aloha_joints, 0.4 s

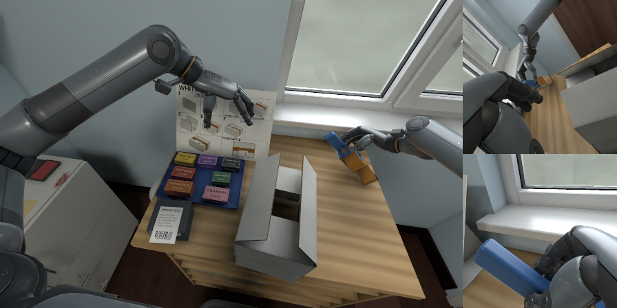R joints 46 67 -51 74 123 -39 0, 677 -304 168, -4 66 -75, 100 7 1, 16, tips 17 29 123, 25 61 125, 6 62 124, -14 62 121. L joints 52 64 -32 116 104 -69 -21, 527 86 351, 2 -14 -99, -20 97 -14, 95, tips 17 9 123, 29 -102 125, 6 -103 125, -18 -102 121. Torso joints 768. Base. Camera 128 12 672, 66 11 -74, 16 -99 0
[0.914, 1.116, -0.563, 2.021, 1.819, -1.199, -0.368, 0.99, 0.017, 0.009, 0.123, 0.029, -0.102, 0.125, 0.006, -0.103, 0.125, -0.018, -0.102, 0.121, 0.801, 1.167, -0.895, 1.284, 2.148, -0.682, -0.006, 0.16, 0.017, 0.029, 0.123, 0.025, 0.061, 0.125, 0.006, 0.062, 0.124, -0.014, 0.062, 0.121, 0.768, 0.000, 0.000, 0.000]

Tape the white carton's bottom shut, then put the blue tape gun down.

[0.913, 1.118, -0.562, 2.024, 1.818, -1.197, -0.367, 0.99, 0.017, 0.008, 0.123, 0.028, -0.102, 0.125, 0.006, -0.102, 0.124, -0.017, -0.103, 0.121, 0.706, 1.134, -0.680, 1.088, 2.449, -0.938, -0.180, 0.01, 0.021, 0.061, 0.110, 0.024, 0.043, 0.117, 0.006, 0.050, 0.119, -0.014, 0.058, 0.119, 0.769, 0.000, 0.000, 0.000]
